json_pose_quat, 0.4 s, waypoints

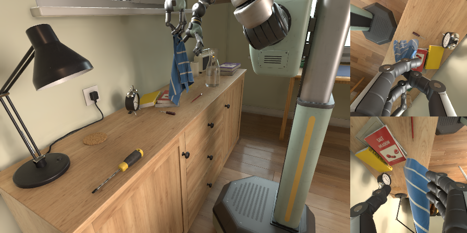R 489 -70 507, 2 51 -86, -100 2 -1, 70, tips 0 -44 145, 23 40 148, 0 44 148, -23 42 147. L 472 92 615, -1 0 -100, 92 39 -1, 0, tips 0 -2 141, 23 13 140, 0 -15 149, -23 8 141. Base. Camera -34 970 667, 47 -77 -43, -86 -50 -6
{"right": {"position": [0.489, -0.070, 0.507], "rotation": [0.192, -0.674, 0.689, 0.184], "gripper": 0.070, "thumb": [0.000, -0.044, 0.145], "index": [0.023, 0.040, 0.148], "middle": [0.000, 0.044, 0.148], "ring": [-0.023, 0.042, 0.147]}, "left": {"position": [0.472, 0.092, 0.615], "rotation": [0.004, -0.551, -0.835, 0.001], "gripper": 0.000, "thumb": [0.000, -0.002, 0.141], "index": [0.023, 0.013, 0.140], "middle": [0.000, -0.015, 0.149], "ring": [-0.023, 0.008, 0.141]}, "base": [0.000, 0.000, 0.000]}

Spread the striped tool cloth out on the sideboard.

{"right": {"position": [0.478, -0.058, 0.497], "rotation": [0.231, -0.613, 0.733, 0.184], "gripper": 0.076, "thumb": [0.000, -0.048, 0.145], "index": [0.023, 0.045, 0.146], "middle": [0.000, 0.046, 0.147], "ring": [-0.023, 0.045, 0.147]}, "left": {"position": [0.481, 0.093, 0.624], "rotation": [0.004, -0.427, -0.904, -0.002], "thumb": [0.000, -0.017, 0.130], "middle": [0.000, 0.008, 0.140], "ring": [-0.023, 0.008, 0.140]}}
